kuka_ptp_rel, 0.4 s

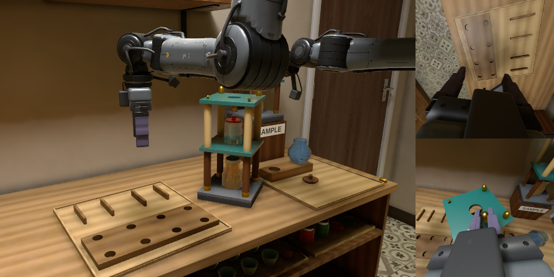R joints -19 7 -40 113 36 -26 -22, 431 -51 1181, 89 13 -44, 23 -95 20, 16. L joints -5 5 1 101 40 -98 34, 386 333 1073, 0 0 -100, 96 -28 0, 85. Torso joints 769. Base. Camera -375 615 1292, 82 -51 -27, -53 -85 1

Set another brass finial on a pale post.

R: PTP_REL {A1 7.43, A2 -11.58, A3 -2.77, A4 -16.84, A5 -1.84, A6 13.59, A7 8.45}
R: GRIP(0.0)
